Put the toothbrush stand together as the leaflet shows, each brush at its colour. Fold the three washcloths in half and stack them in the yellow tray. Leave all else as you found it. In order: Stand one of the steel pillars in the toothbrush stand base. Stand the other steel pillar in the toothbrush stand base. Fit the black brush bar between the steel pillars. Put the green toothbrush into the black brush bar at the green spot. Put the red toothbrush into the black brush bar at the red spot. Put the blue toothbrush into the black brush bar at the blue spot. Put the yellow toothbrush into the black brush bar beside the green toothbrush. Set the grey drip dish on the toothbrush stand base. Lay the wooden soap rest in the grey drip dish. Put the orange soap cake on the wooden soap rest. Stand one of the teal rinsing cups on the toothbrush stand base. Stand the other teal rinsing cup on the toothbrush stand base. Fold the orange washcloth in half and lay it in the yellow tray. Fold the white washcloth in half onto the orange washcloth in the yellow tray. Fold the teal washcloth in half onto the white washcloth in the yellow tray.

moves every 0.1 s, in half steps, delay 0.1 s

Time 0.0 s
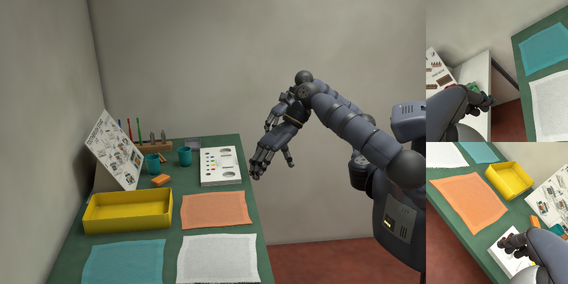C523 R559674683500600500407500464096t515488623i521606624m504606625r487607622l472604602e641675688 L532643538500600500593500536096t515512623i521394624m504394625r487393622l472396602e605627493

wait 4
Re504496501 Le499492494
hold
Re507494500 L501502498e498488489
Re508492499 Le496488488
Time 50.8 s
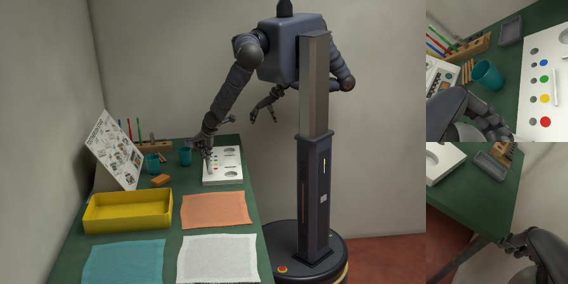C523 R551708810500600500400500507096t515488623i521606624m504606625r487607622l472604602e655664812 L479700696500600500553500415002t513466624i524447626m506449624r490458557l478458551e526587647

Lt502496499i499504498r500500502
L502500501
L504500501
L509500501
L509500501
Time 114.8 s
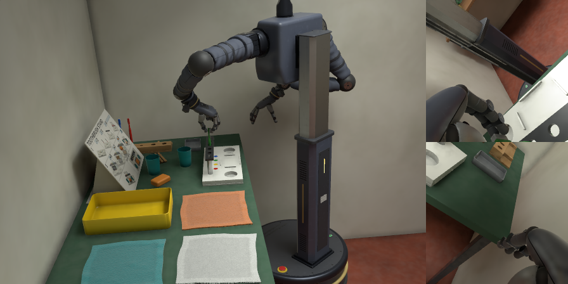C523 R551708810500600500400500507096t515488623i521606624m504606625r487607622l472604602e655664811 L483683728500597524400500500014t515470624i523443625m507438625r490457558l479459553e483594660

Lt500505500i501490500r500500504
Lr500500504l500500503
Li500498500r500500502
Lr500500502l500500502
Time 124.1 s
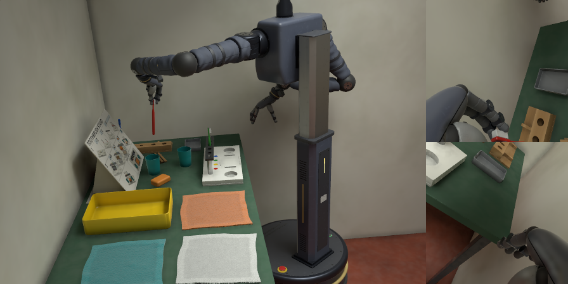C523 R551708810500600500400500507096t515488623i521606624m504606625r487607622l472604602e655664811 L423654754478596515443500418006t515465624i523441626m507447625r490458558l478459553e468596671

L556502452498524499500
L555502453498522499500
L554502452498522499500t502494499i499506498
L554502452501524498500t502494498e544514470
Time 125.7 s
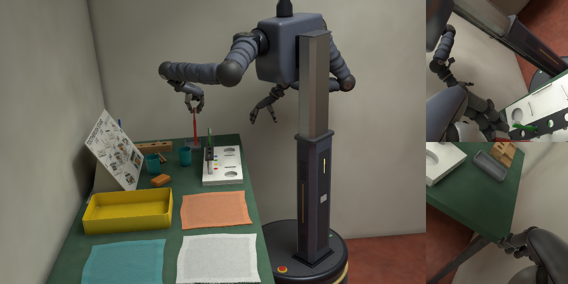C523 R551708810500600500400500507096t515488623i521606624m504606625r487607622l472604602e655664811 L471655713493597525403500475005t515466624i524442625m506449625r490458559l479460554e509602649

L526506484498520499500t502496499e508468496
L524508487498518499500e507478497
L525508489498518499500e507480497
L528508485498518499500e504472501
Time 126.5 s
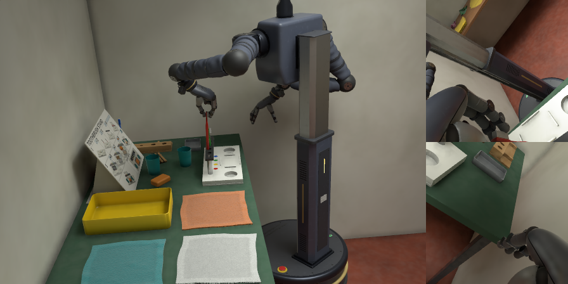C523 R551708810500600500400500507096t515488623i521606624m504606625r487607622l472604602e655665811 L483657706500597524400500499006t515466624i524442626m506449625r490458560l478460554e514592648

hold
L502500501498494499500
L500502503497490498500
L499504502498488496500
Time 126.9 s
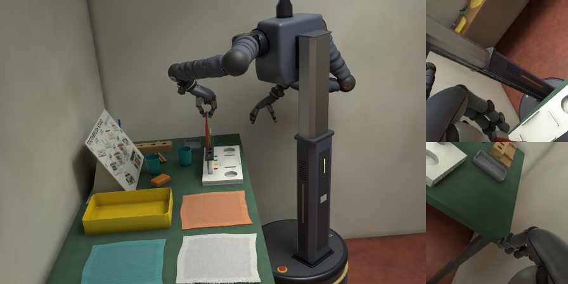C523 R551708810500600500400500507096t515488623i521606624m504606625r487607622l472604602e655665811 L483657706500597524400500498006t515466624i524442626m506449625r490458560l478460554e514592648

L499504502498488496500
L499502502497488498500
L499502502498488499500
L499502502500488497500
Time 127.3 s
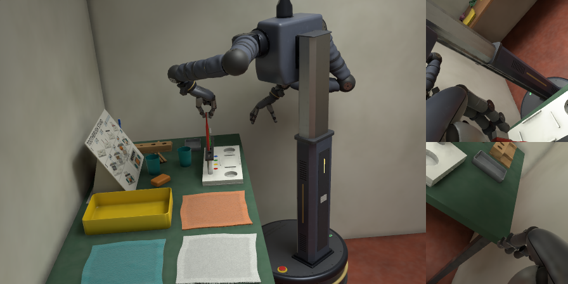C523 R551708810500600500400500507096t515488623i521606624m504606625r487607622l472604602e655665811 L483658706500598522401503489006t515466624i524442626m506449625r490458560l478460554e514592648

L499504502498490496500
L499512502498494499500
L500518500
L502520501
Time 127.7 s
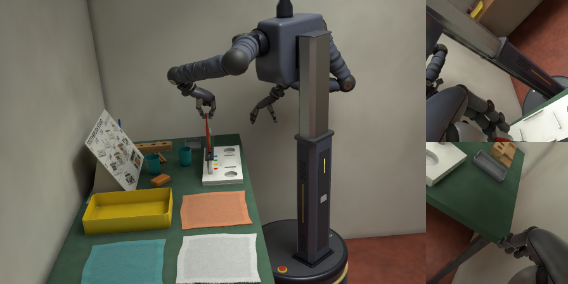C523 R551708810500600500400500507096t515488623i521606624m504606625r487607622l472604602e655665811 L482660707500598521402504482006t515466624i524442626m506449625r490458560l478460554e514592648

L502522501
L500526500
L498530499
L500534500
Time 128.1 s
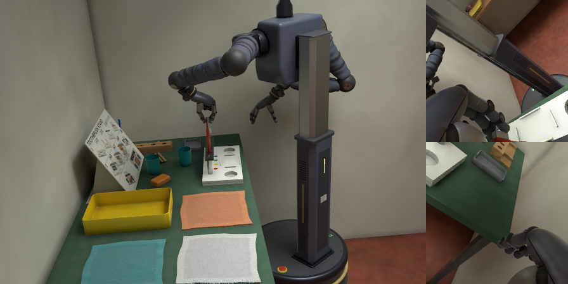C523 R551708810500600500400500507096t515488623i521606624m504606625r487607622l472604602e655665811 L483665707500598521402504482006t515466624i524442626m506449625r490458560l478460554e512592648

L500534500e489512502
L500532500e489512502
L500532500e486508502
L501534498e486506502
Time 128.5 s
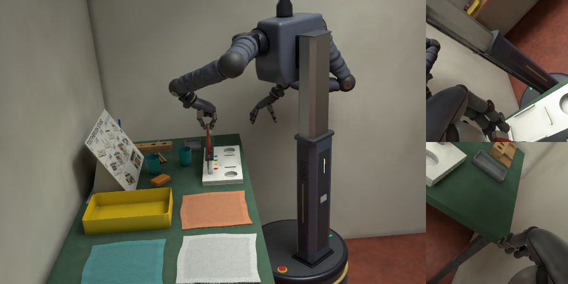C523 R551708810500600500400500507096t515488623i521606624m504606625r487607622l472604602e655664811 L482673707500598521402504482006t515466624i524442626m506449625r490458560l478460554e509594649

L500530500e488508504
L500518500
hold
hold
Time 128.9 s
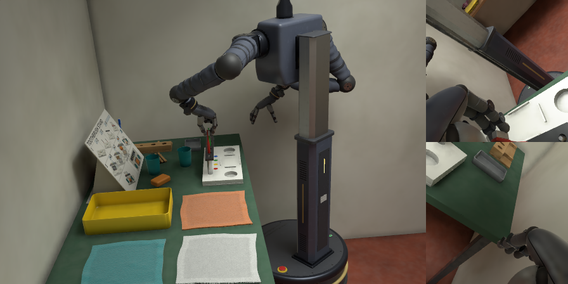C523 R551708810500600500400500507096t515488623i521606624m504606625r487607622l472604602e655665811 L482678707500598521402504482006t515466624i524442626m506449625r490458560l478460554e507595649

hold
L500506500
L500514500
L499516502
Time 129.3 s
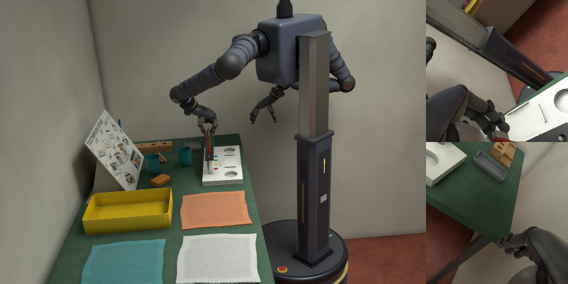C523 R551708810500600500400500507096t515488623i521606624m504606625r487607622l472604602e655665811 L483679707500598521402504482006t515466624i524442626m506449625r490458560l478460554e507595649

L500516500
L500516500
L500516500
hold
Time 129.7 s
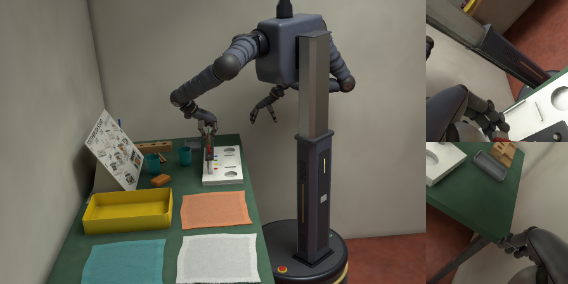C523 R551708810500600500400500507096t515488623i521606624m504606625r487607622l472604602e655665811 L482682707500598521402504482006t515466624i524442626m506449625r490458560l478460554e505596650

L500502500
hold
hold
Lt501497500i499503499
Lt500499500i500501500
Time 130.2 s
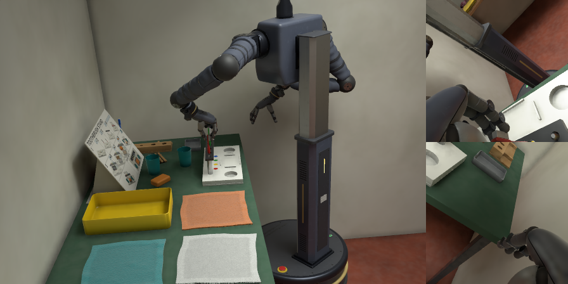C523 R551708810500600500400500507096t515488623i521606624m504606625r487607622l472604602e655665811 L482684707500598521402504482006t515466625i524442626m506449625r490458560l478460554e504596650

Lt500501500i500499500m500499500
Lt500502500i500498500m500497500
Lt500504500i500497500m500496500
Lt500504500i500495500m500494500
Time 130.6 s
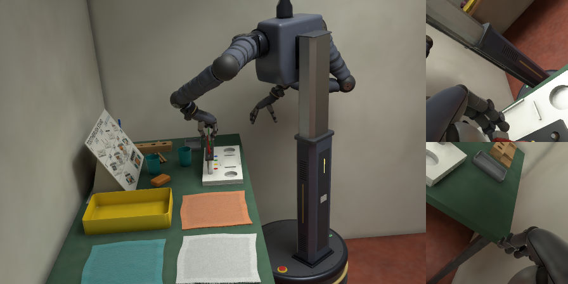C523 R551708810500600500400500507096t515488623i521606624m504606625r487607622l472604602e655665811 L482684707500598521402504482011t515469625i525440626m506446625r490458560l478460554e505596650

Lt500511499i500488499m500483500r500500502l500500502
Lt500508499i499490499
Lt500505500i499494500r500500502
Lr500500502l500500502
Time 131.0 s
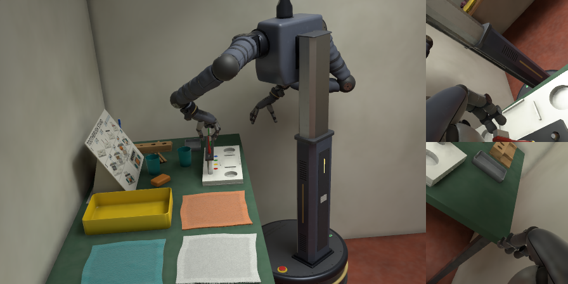C523 R551708810500600500400500507096t515488623i521606624m504606625r487607622l472604602e655665811 L482684707500598521402504482033t515478624i524429625m506430625r490458562l478460556e505596650

Lr500500502
Lr500500502
Ll501500501
Lr500501501
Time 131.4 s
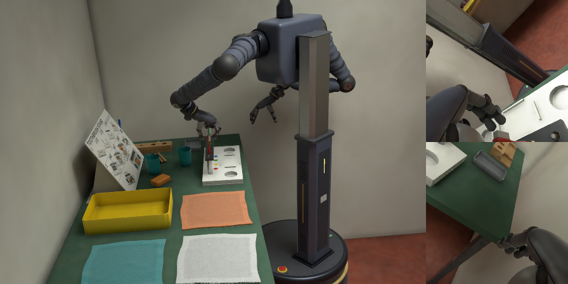C523 R551708810500600500400500507096t515488623i521606624m504606625r487607622l472604602e655665811 L482684707500598521402504482034t515478625i524429626m506429625r490458564l478460558e505596650

Lr500501501l501501501
L500496500
L500478500r500501501
L500462500
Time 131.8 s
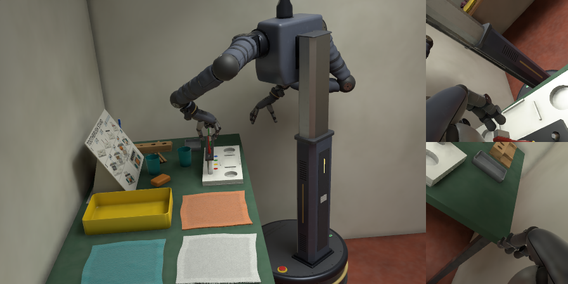C523 R551708810500600500400500507096t515488623i521606624m504606625r487607622l472604602e655665811 L482682707500598521402504482034t515478625i524429626m506429625r490460565l479461559e505596650

L500454500e523494495
L494458505500498500500
L465472524502490501500
L440484543503484502500
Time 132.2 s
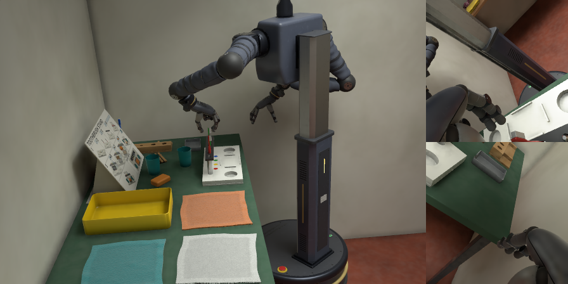C523 R551708810500600500400500507096t515488623i521606624m504606625r487607622l472604602e655665811 L481674708500598521402504480034t515478625i524429626m506429625r490460566l479461559e508595649

L424488552505482503500
L423488553505480506500e450516518
L426488553505480506500e452516520
L430488551505480506500e453512521
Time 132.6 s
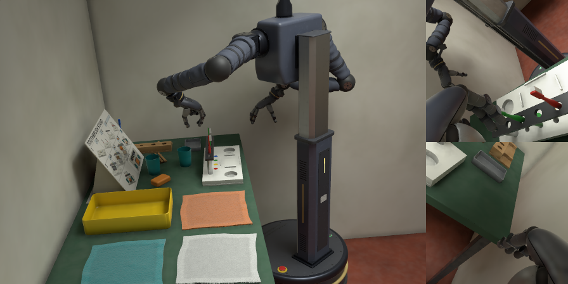C523 R551708810500600500400500507096t515488623i521606624m504606625r487607622l472604602e655664811 L465671719493597524406502467034t515478625i524429626m506429625r490460566l479461559e498597652

L428488549505480503500e452508522
L426490553505480503500
L425496554504476505500
L426500555502470504500
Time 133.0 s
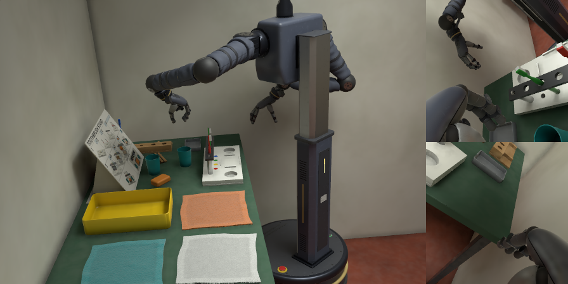C523 R551708810500600500400500507096t515488623i521606624m504606625r487607622l472604602e655664811 L448669730487596525412501453034t515478625i524429626m506429625r490460566l479461559e487599658

L429502558502468504500
L429502558502468504500
L427502558502468504500
L427502558500468503500
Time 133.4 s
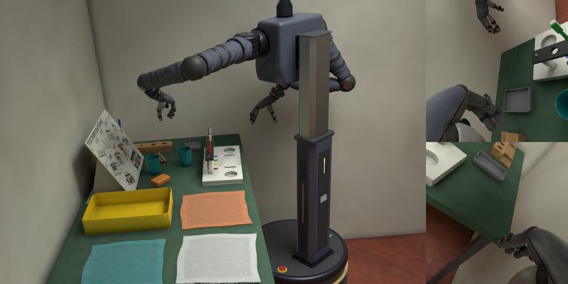C523 R551708810500600500400500507096t515488623i521606624m504606625r487607622l472604602e655664811 L432669742479595522425500433034t515478625i524429626m506429625r490460566l479461559e476598665

L427502558500468503500
L427504558502468504500
L428502557502468504500
L428502557502470504500
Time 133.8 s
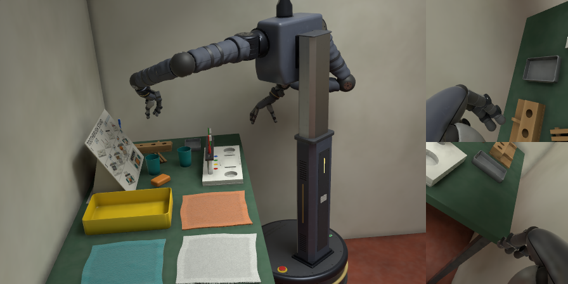C523 R551708810500600500400500507096t515488623i521606624m504606625r487607622l472604602e655664811 L413670756472595517446499416034t515478625i524429626m506429625r490460566l479461559e463596678

L427502558502470504500
L427504558502468504500e460492560
L427502558502468504500e463490562
L427502558500468503500e465494566
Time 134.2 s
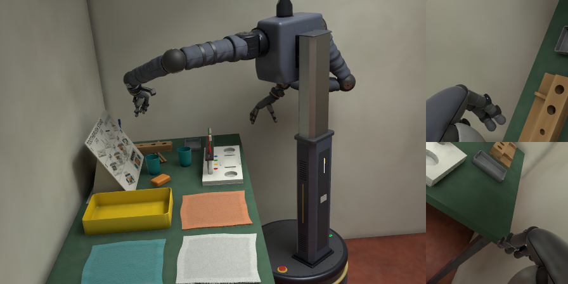C523 R551708810500600500400500507096t515488623i521606624m504606625r487607622l472604602e655664811 L399670767468594512464499407034t515478625i524429626m506429625r490460566l479461559e456595687

L428502559500468503500e466498572
L430504553502470504500e473500569
L444508534500476503500e483504554
Re500500500 L460514515500482500500e490514535
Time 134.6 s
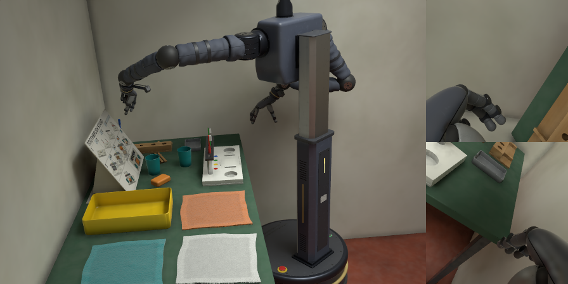C523 R551708810500600500400500507096t515488623i521606624m504606625r487607622l472604602e655664811 L382671780465594504488500401034t515478625i524429626m506429625r490460566l479461559e448595706

L467516506502484501500
L468518504500484503500
L467516508499484502500
L469518510500486500500
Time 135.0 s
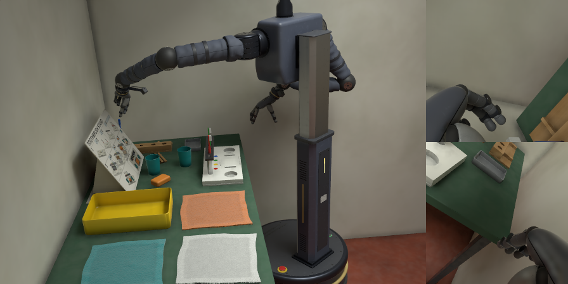C523 R551708810500600500400500507096t515488623i521606624m504606625r487607622l472604602e655664811 L376674781464593501499500400034t515478625i524429626m506429625r490460566l479461559e447597710

L481520506500492500500
L494524501
L501524498
L501526498
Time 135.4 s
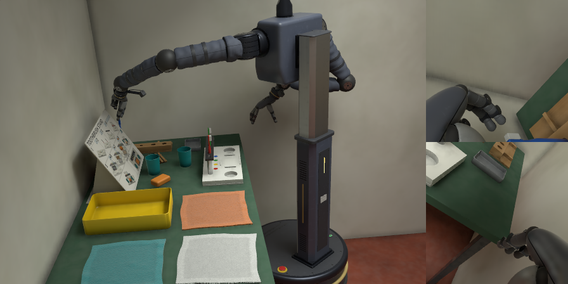C523 R551708810500600500400500507096t515488623i521606624m504606625r487607622l472604602e655664811 L372679782465594499504500400034t515478625i524429626m506429625r490460566l479461559e446601716

L500526500
L500524500
L500514500
hold
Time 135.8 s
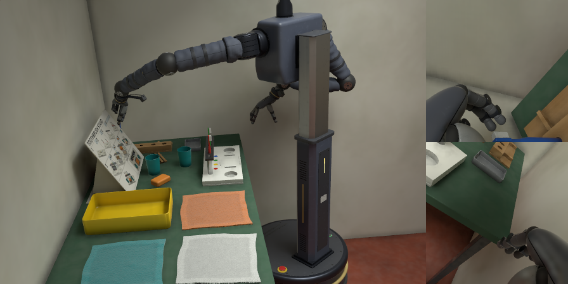C523 R551708810500600500400500507096t515488623i521606624m504606625r487607622l472604602e655664811 L372684782464593499504500400034t515478625i524429626m506429625r490460566l479461559e446605717

hold
hold
hold
Lt500494500i500507500m500504501
hold
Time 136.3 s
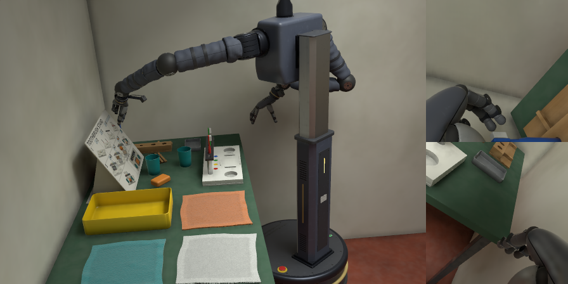C523 R551708810500600500400500507096t515488623i521606624m504606625r487607622l472604602e655664811 L372684782464593499504500400031t515476625i524430626m506430625r490460566l479461559e446605717

Lt500494499i500507499m500505500
Lt500495500i500507500m500506500
Lt500496500i500506500m500506500
Lt500497500i500505500m500505500
